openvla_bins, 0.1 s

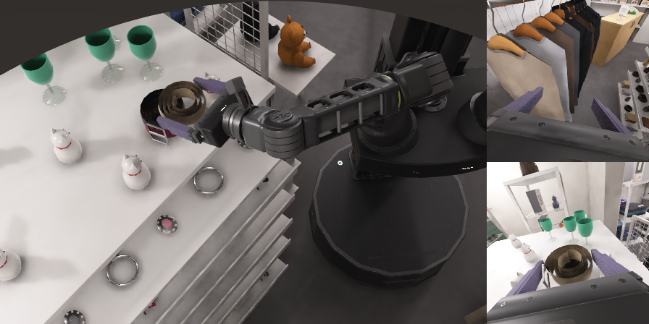R -121 -118 1119, -73 -28 63, 59 -72 36, 104. L 770 104 1225, -28 93 22, -85 -35 39, 110. Camera 1634, -4 -47 -88

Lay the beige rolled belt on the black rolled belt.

118 124 135 128 130 130 185 128 128 128 128 128 128 255
